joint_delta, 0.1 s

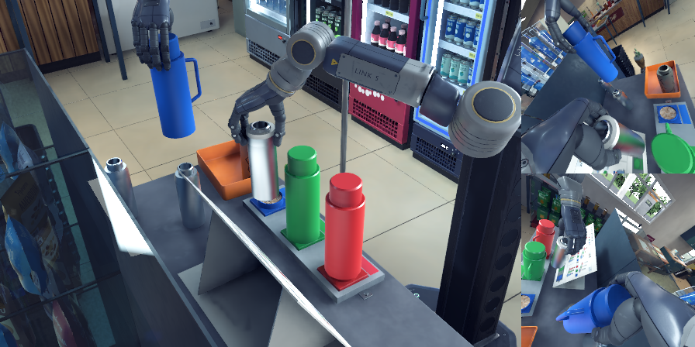R joints 34 94 -77 32 115 -84 -65, 656 -278 425, 0 0 -100, 45 89 0, 69, tips 16 5 124, 22 89 125, 5 89 125, -13 81 122, -27 84 109. L joints 16 67 -69 77 62 -66 1, 554 -44 310, -1 0 -100, -60 80 0, 51, tips 14 -14 124, 21 -79 126, 4 -80 125, -12 -73 122, -28 -76 109. Torso joints 796. Base. Camera 955 801 844, -35 -75 -55, -89 45 -6

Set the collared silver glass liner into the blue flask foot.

R501500500502500500501485t501526498i499484500m500491499r500500500 L420517504452506517494485t501479497i499512499m500508499r500500500l500499500 B500500500
